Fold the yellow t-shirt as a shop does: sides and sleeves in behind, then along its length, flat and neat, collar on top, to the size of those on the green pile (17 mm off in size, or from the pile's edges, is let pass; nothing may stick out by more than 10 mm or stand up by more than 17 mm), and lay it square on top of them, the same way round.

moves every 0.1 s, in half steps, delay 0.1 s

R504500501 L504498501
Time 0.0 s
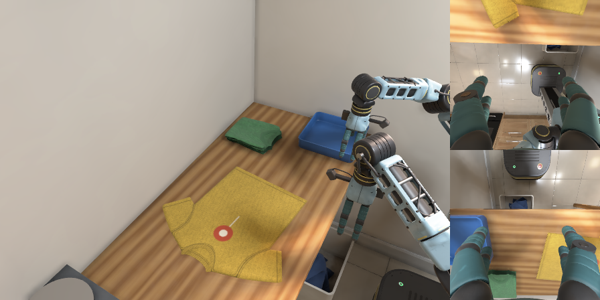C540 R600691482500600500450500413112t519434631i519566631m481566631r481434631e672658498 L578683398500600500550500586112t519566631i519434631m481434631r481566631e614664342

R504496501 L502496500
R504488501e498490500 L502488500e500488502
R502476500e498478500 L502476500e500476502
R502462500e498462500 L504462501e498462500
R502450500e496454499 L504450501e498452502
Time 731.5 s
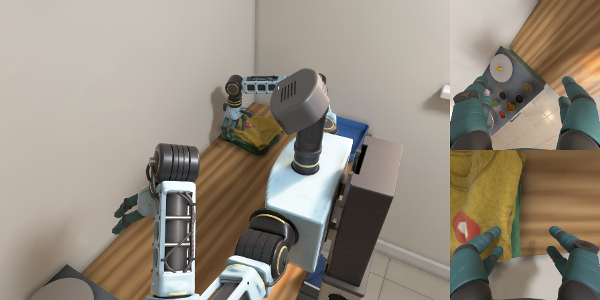C540 R499726553497600495446494416074t518455631i519545631m481545631r481454631e573664532 L454648366461591516592537517112t519566631i519434631m481434631r481567631e479649300

R502474498t500482500i500518500m500518500r500483500
R504472499t500482501i500520500m500520500r500480500
R510472500502500500500t500486500
R518470501504502499500
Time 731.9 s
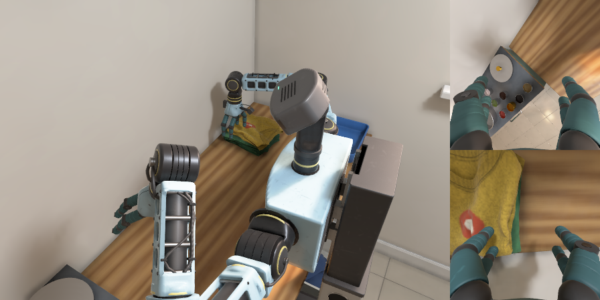C540 R499722553497600495446494416103t518440632i519559632m481559632r481442632e574663532 L454648366461591516592537517112t519566631i519434631m481434631r481567631e479649300

R528470503
R538468505504502499500
R546470506
R553468508504502501500
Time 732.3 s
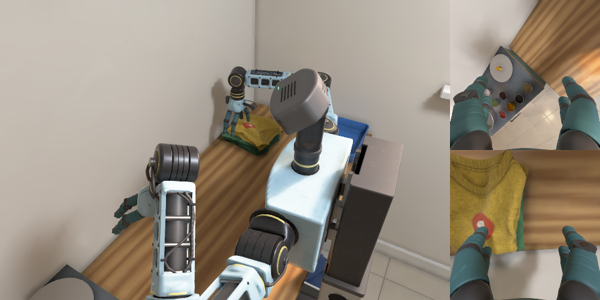C540 R503717554497600497445496416112t518434631i519566631m481566631r481434631e578663531 L454648366461591516592536517112t519566631i519434631m481434631r481567631e479649300

R559470509
R565470510504502499500
R567470512
R567472512502502498500
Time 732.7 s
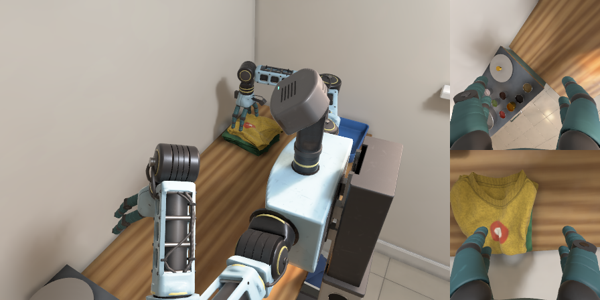C540 R513712555497600499444497417112t518434631i519566631m481566631r481434631e586664529 L454648366461591516592536517112t519566631i519434631m481434631r481567631e479649300

R565474510502502498500
R563476509
R557478508502502498500
R551480509
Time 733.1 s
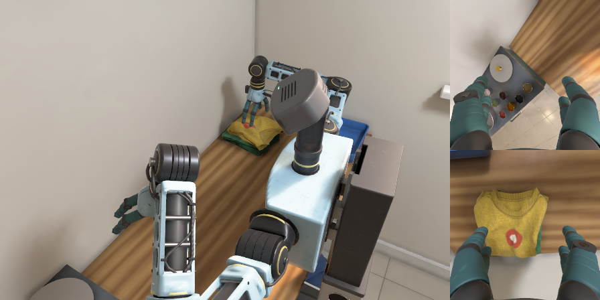C540 R524707558497600501444499417112t518434631i519566631m481566631r481434631e594666526 L454648366461591516592536517112t519566631i519434631m481434631r481567631e479649300

R535486506
hold
hold
hold
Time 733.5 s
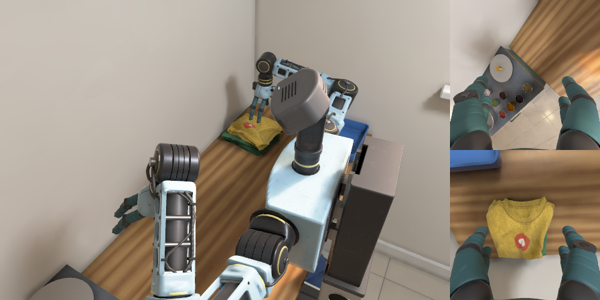C540 R530705559497600501443500418112t518434631i519566631m481566631r481434631e598667524 L454648366461591516592537517112t519566631i519434631m481434631r481567631e479649300

hold
R496502499502500500500t500505500i500495500m500495500r500505500
R492504501
R486504501i500495500
R484504501t500504500i500495500m500496500r500504500
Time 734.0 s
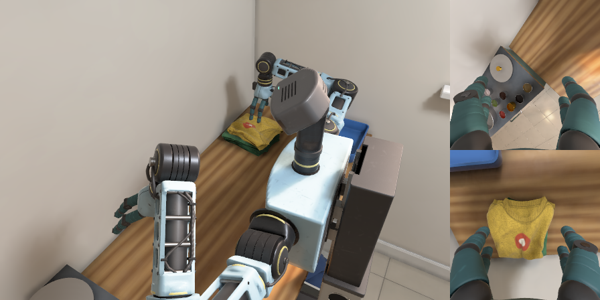C540 R530705559498600502443500418109t518438632i519563631m481563631r481437631e597667524 L454648366461591516592537517112t519566631i519434631m481434631r481567631e479649300

R484506501500500498500t500504500i500495500m500496500r500504500
R483506503t500504500i500495500m500496500r500504500
R483506503502500498500t500504500i500495500m500496500r500504500
R481508503t500504500i500495500m500496500r500504500
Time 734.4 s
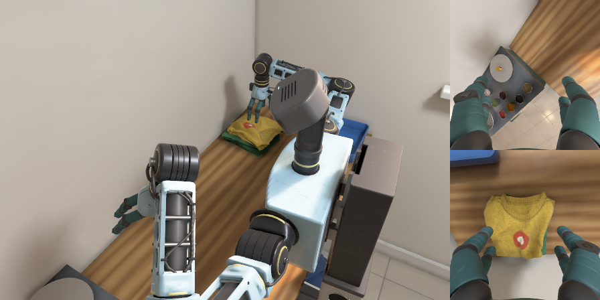C540 R527706560498600502443501418098t518443632i519557631m481558632r481442631e595666525 L454648366461591516592537517112t519566631i519434631m481434631r481567631e479649300

R481508503502500498500t500504500i500496500m500496500r500504500
R481508503t500503500i500496500m500496500r500504500
R479508502502498498500t500504500i500495500m500496500r500504500
R481510503m500496500r500504500
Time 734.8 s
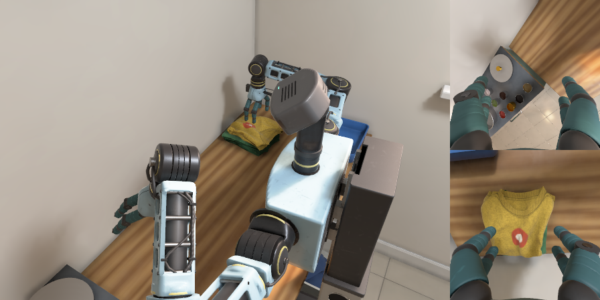C540 R523708561499600503443502418089t518447632i519552631m481553632r481446631e592666527 L454648366461591516592537517112t519566631i519434631m481434631r481567631e479649300

R481512505t500504500i500495500m500496500r500504500
R481512505502500498500t500504500i500495500m500496500r500504500
R479512504i500495500m500496500r500504500
R479510502502500498500t500504500i500495500m500496500r500504500
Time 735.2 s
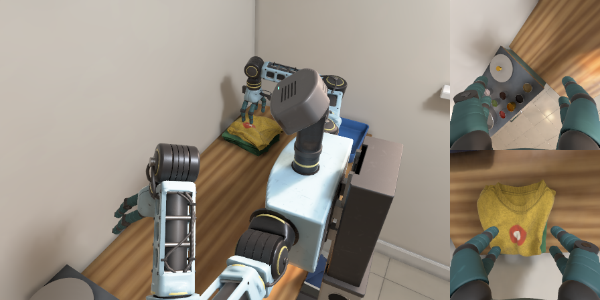C540 R520710562500600504444503417079t518452632i519547631m481549631r481450631e589665528 L454648366461591516592537517112t519566631i519434631m481434631r481567631e479649300

R481512503t500504500i500495500m500496500r500504500
R481512503502500498500i500495500m500496500r500504500
R481512503t500504500i500495500m500496500r500504500
R481512503500498498500t500504500i500495500m500496500r500504500
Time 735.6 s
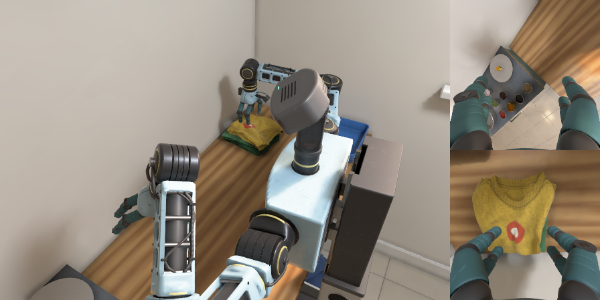C540 R516712562501600505444505418069t518456632i519542631m481545631r481455631e585664529 L454648366461591516592537517112t519566631i519434631m481434631r481567631e479649300

R481514503500498498500t500504500i500495500m500496500r500504500
R483514503t500504500i500495500m500496500r500504500
R483514503502500498500t500504500i500495500m500496500r500504500
R483514503502500498500t500505500i500495500m500496500r500505500
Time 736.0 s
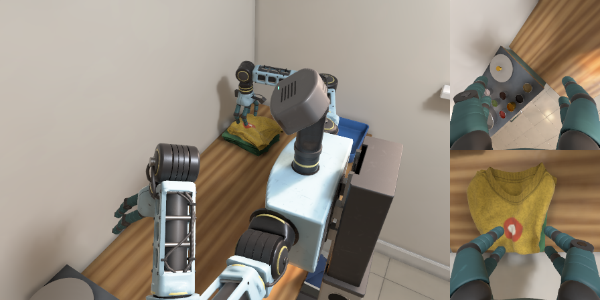C540 R513715563503600505444506417060t518461632i519536631m481541631r481459631e582664530 L454648366461591516592537517112t519566631i519434631m481434631r481567631e479649300

R483514503502500498500t500505500i500495500m500496500
R485514503t500505500i500495500m500495500r500505500
R486514501t500505500i500495500m500495500r500505500e482492501
R487514502t500505500i500495500m500495500r500505500
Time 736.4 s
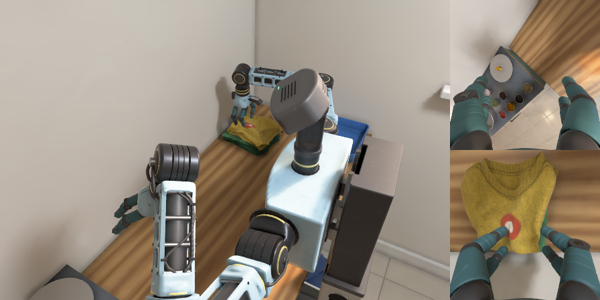C540 R510717564504600506444507417049t518466632i519531631m481537631r481463631e578664531 L454648366461591516592537517112t519566631i519434631m481434631r481567631e479649300

R487514502t500506500i500495500m500495500r500505500
R487514502t500506500i500495500m500495500r500505500
R487514502t500506500i500495500m500494500r500505500
R489514502t500506500i500494500m500494500r500505500
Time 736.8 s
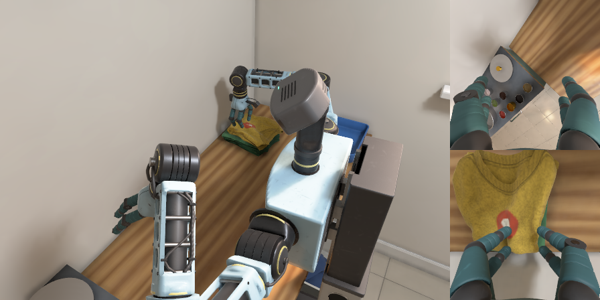C540 R507720565504600506444507417037t518473632i519526631m481531632r481469631e576663531 L454648366461591516592537517112t519566631i519434631m481434631r481567631e479649300

R491514503t500506500i500494500m500494500r500506500
R491514503t500506500i500494500m500494500r500506500
R492514501t500506500i500494500m500494500r500506500
R492514501t500506500i500494500m500494500r500506500
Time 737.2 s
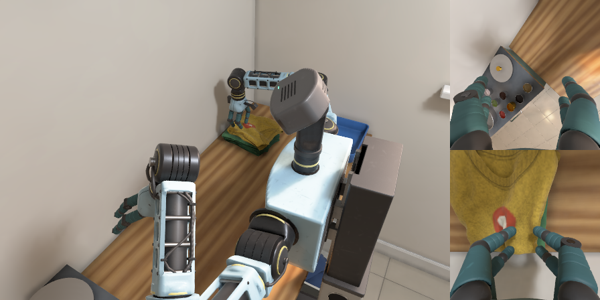C540 R506723565504600506444507417023t518480632i519519631m481525632r481475631e574663532 L454648366461591516592537517112t519566631i519434631m481434631r481567631e479649300

R492512501t500506500i500494500m500494500r500506500
R494510501t500506500i500494500m500494500r500506500
R496510501m500494500r500506500
R496510501m500494500r500506500
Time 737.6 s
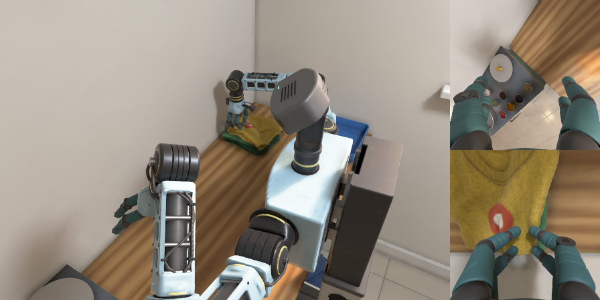C540 R504725566504600506444507417009t518487632i519513631m481518632r481482631e572664532 L454648366461591516592537517112t519566631i519434631m481434631r481567631e479649300

Rm500494500r500506500
Rt500503499i500497499m500497499r500503499
Rt500500499i500499500m500497500r500503500
Rr500502500
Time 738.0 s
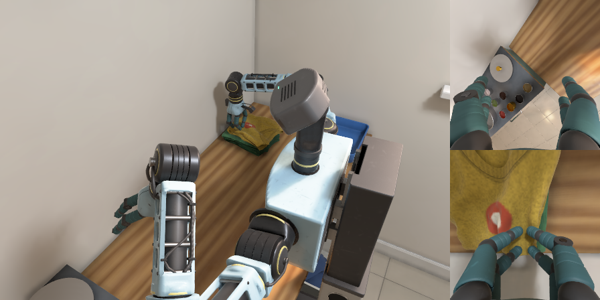C540 R503726566504600506444507417003t518491631i519509631m481511631r481488631e571664532 L454648366461591516592537517112t519566631i519434631m481434631r481567631e479649300

Rt500499500i500501500m500499500
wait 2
R502500498
R502504498
R502506498
R500508498
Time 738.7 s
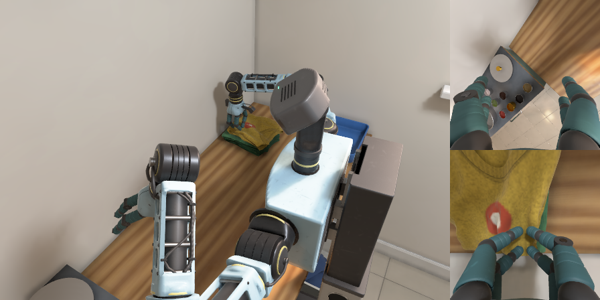C540 R503727566504600506444507417004t518490631i519510631m481510631r481490631e571664532 L454648366461591516592537517112t519566631i519434631m481434631r481567631e479649300

R500506498
R500506498
R502506498
R502508498
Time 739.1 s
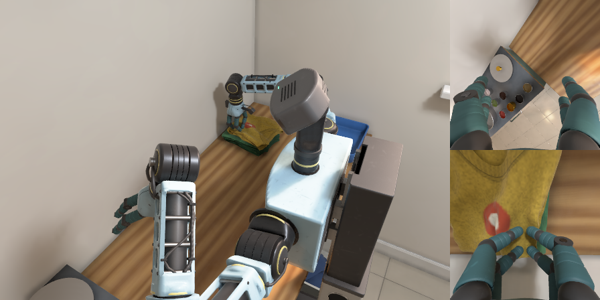C540 R503728566504600506444507417004t518490631i519510631m481510631r481490631e571664532 L454648366461591516592537517112t519566631i519434631m481434631r481567631e479649300

R502508498
R500508498
R500508500
R500508500
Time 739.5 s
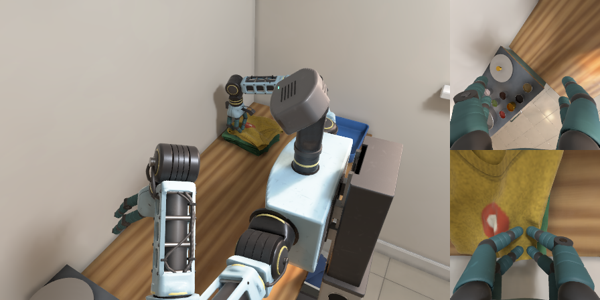C540 R503730566504600506444507417004t518490631i519510631m481510631r481490631e571664532 L454648366461591516592537517112t519566631i519434631m481434631r481567631e479649300

R502508498
R502506498
R502506498
hold
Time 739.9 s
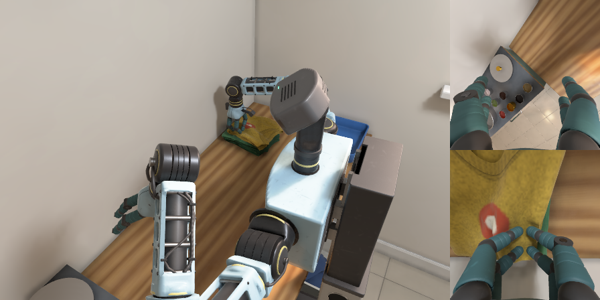C540 R503731566504600506444507417004t518490631i519510631m481510631r481490631e571665532 L454648366461591516592537517112t519566631i519434631m481434631r481567631e479649300

hold
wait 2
R499500496
R497500493i500501501
R497500491r500501500
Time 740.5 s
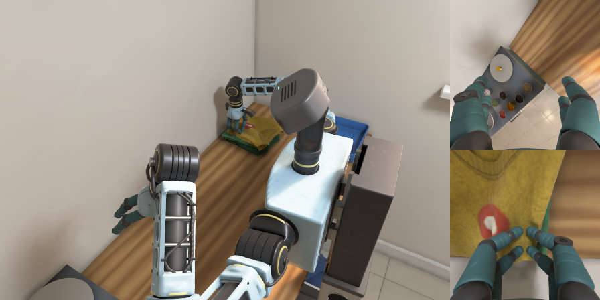C540 R503732566504600506444507417004t518490631i519510631m481510631r481490631e571665532 L454648366461591516592537517112t519566631i519434631m481434631r481567631e479649300

R496498489
R496498489r500501499
R496500489
R496500491
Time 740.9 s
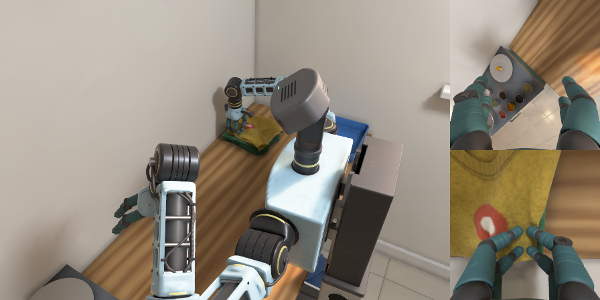C540 R502732564504600506444507417004t518490631i519510631m481510631r481490631e570665532 L454648366461591516592537517112t519566631i519434631m481434631r481567631e479649300

R496500491
hold
hold
hold
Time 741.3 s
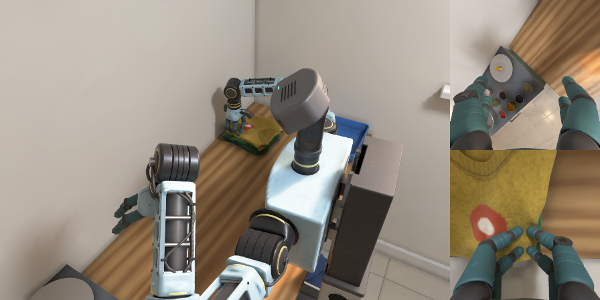C540 R501732563504600506444507417004t518490631i519510632m481510631r481490630e570665532 L454648366461591516592537517112t519566631i519434631m481434631r481567631e479649300

hold
Rr500500501
hold
R503498496
R501498496
R499498494
R497500493
R497500491r500499500
R499502494
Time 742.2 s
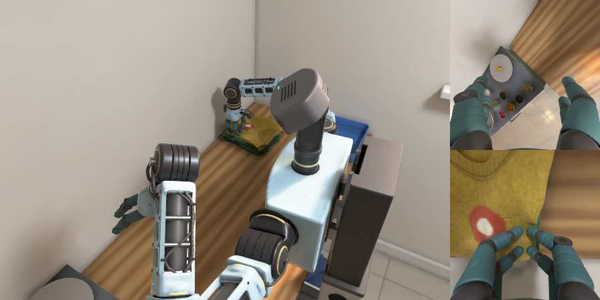C540 R501732562504600506444507417004t518490631i519510632m481510631r481490631e570665532 L454648366461591516592537517112t519566631i519434631m481434631r481567631e479649300

R501504496
hold
R502504498r500501499
R500506498i500500499
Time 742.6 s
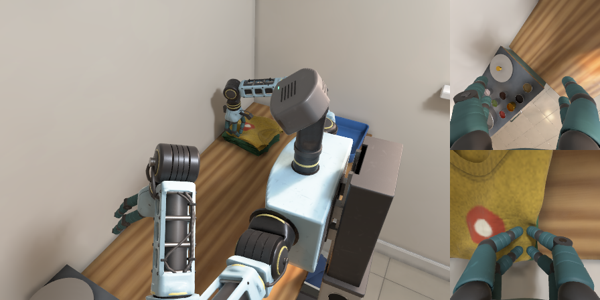C540 R501732562504600506444507417004t518490631i519510632m481510631r481489632e570665532 L454648366461591516592537517112t519566631i519434631m481434631r481567631e479649300

hold
R500504500
hold
hold
hold
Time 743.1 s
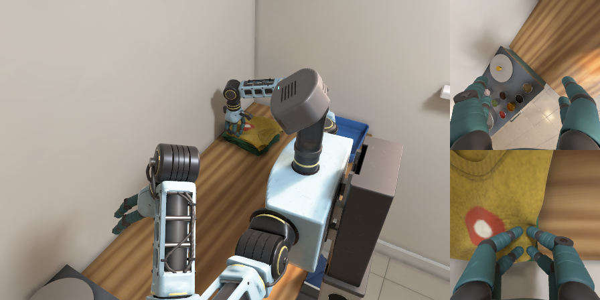C540 R501733562504600506444507417004t518490631i519510631m481510631r481490631e570665532 L454648366461591516592537517112t519566631i519434631m481434631r481567631e479649300

Ri500500501
hold
Rr500501501
hold
Ri500501500
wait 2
R502498498
R502492498
R502488498t500501501
R502482498r500500499
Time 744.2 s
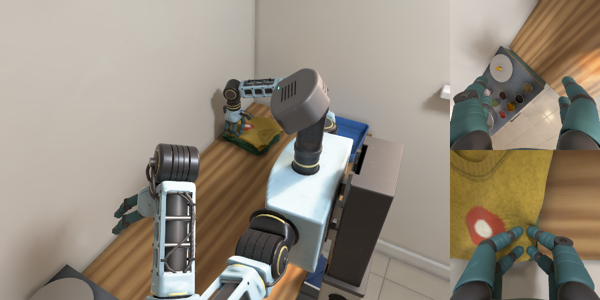C540 R501732562504600506444507417004t518490631i519510631m481510631r481490632e570665532 L454648366461591516592537517112t519566631i519434631m481434631r481567631e479649300

R502478498
R500476498t500500499
R500474500
R500472500t500495499i500504500m500505500r500495500
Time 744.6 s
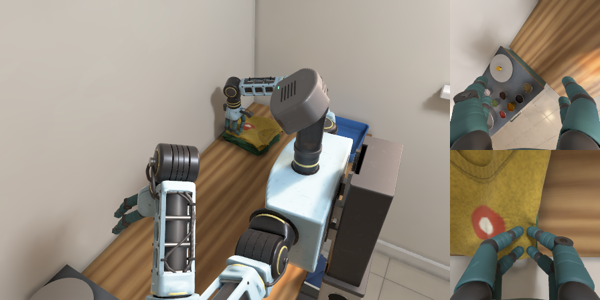C540 R501729562504600506444507417003t518491632i519510631m481510631r481490631e570665532 L454648366461591516592537517112t519566631i519434631m481434631r481567631e479649300

R502470498t500483500i500516500m500517500r500483500
R504468499t500472500i500528500m500528500r500472500
R511466498500500502500t500464500i500536500m500536500r500464500
R518466499497500504500t500462500i500540500m500539500r500460500
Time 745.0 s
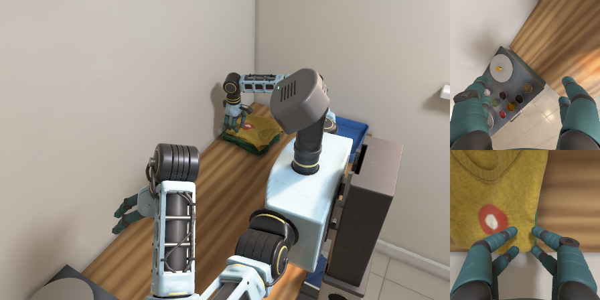C540 R501725562504600506444507417031t518476631i519523632m481523632r481477631e571664532 L454648366461591516592537517112t519566631i519434631m481434631r481567631e479649300

R529466499497502504500t500472500i500533499m500533499r500467499
R537466499497502504500t500482499
R547464498r500490499
R553464497497500504500
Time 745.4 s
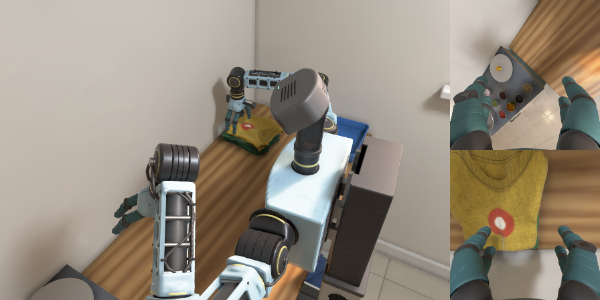C540 R505719562501600505444505417109t518437632i519562632m481562632r481438631e576663531 L454648366461591516592536517112t519566631i519434631m481434631r481567631e479649300

R559464499497500504500m500501500
R563466499
R567466500498502502500
R567470498498502502500
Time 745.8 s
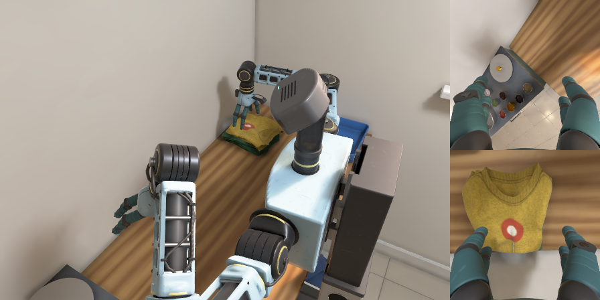C540 R514713562499600504444503418112t518434631i519566631m481566631r481434631e585664529 L454648366461591516592536517112t519566631i519434631m481434631r481567631e479649300

R565470498
R562472497498500502500
R557474498498500502500
R549478497
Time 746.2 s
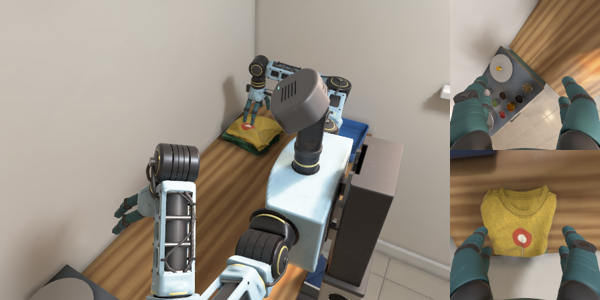C540 R525708561498600503443501418112t518434631i519566631m481566631r481434631e594666526 L454648366461591516592536517112t519566631i519434631m481434631r481567631e479649300

R535486498
hold
hold
hold
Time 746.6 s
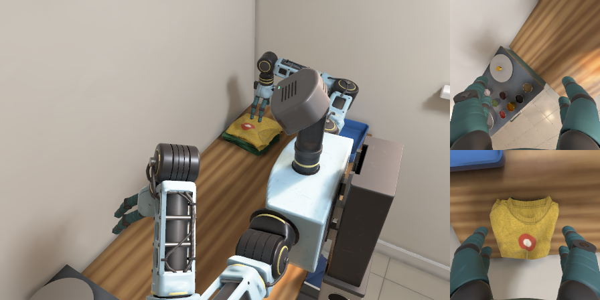C540 R532705561497600502443500418112t518434631i519566631m481566631r481434631e598667524 L454648366461591516592537517112t519566631i519434631m481434631r481567631e479649300

hold
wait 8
R497498491504500499500t500512500i500488500m500488500r500512500
R493498484507500495500
R490498478512500492500t500511500i500489500m500489500r500511500
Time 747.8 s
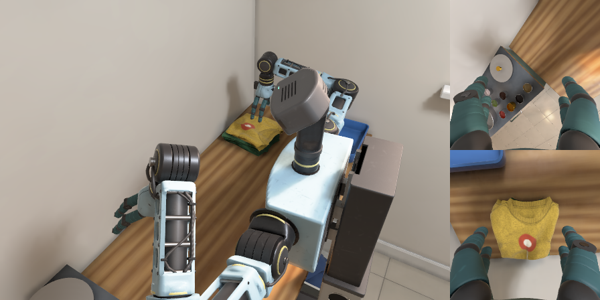C540 R532705561498600502443501418112t518436631i519564631m481564632r481436631e598667524 L454648366461591516592537517112t519566631i519434631m481434631r481567631e479649300

R488500475514500490500t500511499i500490499m500490499r500510499
R489500474514500490500t500512500i500489500m500490500r500511500
R487502473516502491500t500512500i500489500m500489500r500511500
R487502471516502489500t500513500i500488500m500489500r500511500
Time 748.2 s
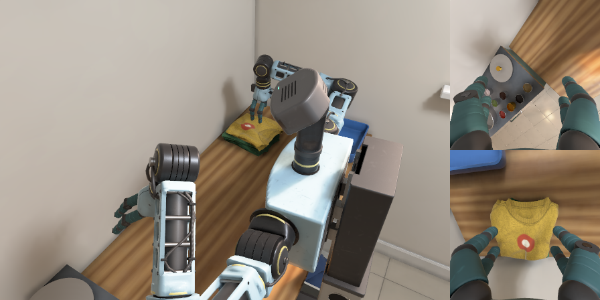C540 R530705558503599510443510418081t518453631i519550631m481550631r481451631e597667524 L454648366461591516592537517112t519566631i519434631m481434631r481567631e479649300

R485502469517500487500t500512500i500489500m500489500r500511500
R485502469519500485500t500512500i500489500m500489500r500511500
R483504469519500485500t500510500i500488500m500489500r500511500
R483506469519500485500t500505500i500489500m500488500r500511500
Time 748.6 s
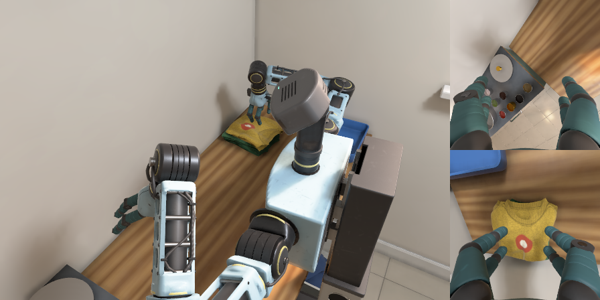C540 R527706553510597520444522420053t518467631i519537631m481538631r481463631e595666526 L454648366461591516592537517112t519566631i519434631m481434631r481567631e479649300

R485508469521500486500t500503500i500495500m500495500r500505500
R485508469521500484500i500496500m500494500r500505500
R485510469523500484500t500507499i500491498m500491498r500509498
R485510471523500484500t500501500i500498500m500498500r500502500
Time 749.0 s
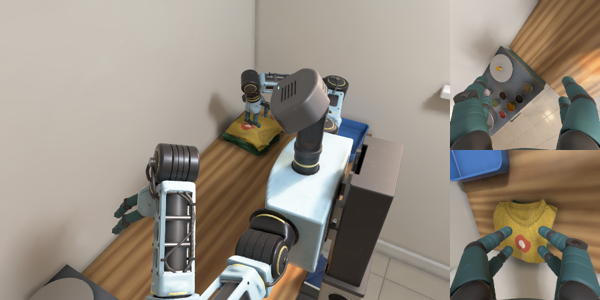C540 R525707548519593532447537424039t518473631i519528631m481529632r481471632e590665528 L454648366461591516592537517112t519566631i519434631m481434631r481567631e479649300

R485512471523500484500
R487514473524502482500m500502500r500498500e449488513 Le500500500
R487514473522502482500r500499500e443476510
R488514477524502482500e441466510
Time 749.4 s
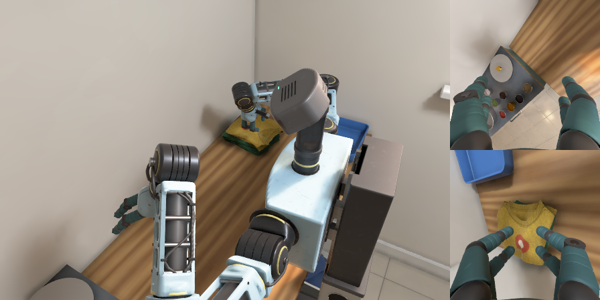C540 R522709544528585544451552430035t518475631i519526631m481526631r481474631e582664530 L454648366461591516592537517112t519566631i519434631m481434631r481567631e479649300

R490514478524500482500e440462507
R491514480524500482500e433456502
R493516482524500482500e433460500
R494516487524500482500e430460495
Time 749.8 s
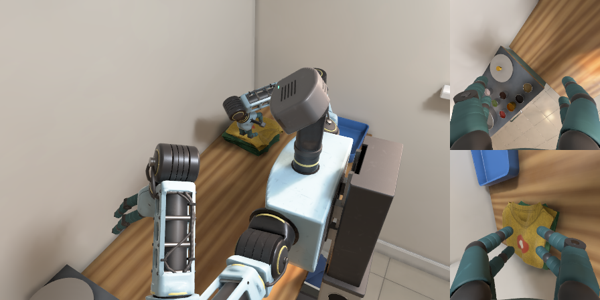C540 R520712540537575555457567439035t518474631i519526631m481526631r481474631e571658531 L454648366461591516591537517112t519566631i519434631m481434631r481567631e479649300

R496516489523500484500e434468494
R497520491e447480492
R497524491507502495500e462492495
R497528491e474502497
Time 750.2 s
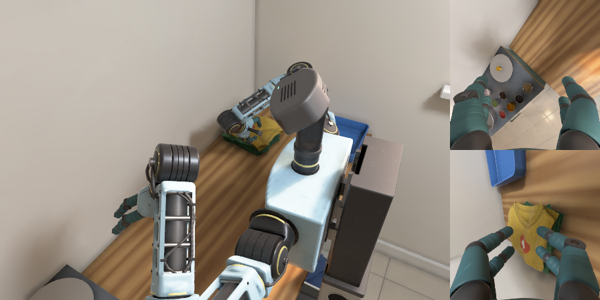C540 R519714538544562564464578449036t518474631i519526631m481526631r481474631e560653531 L454649366461591516592537517112t519566631i519434631m481434631r481567631e479649300

R499530492500500500500e478508498
R499532494
R499534494
R499532496
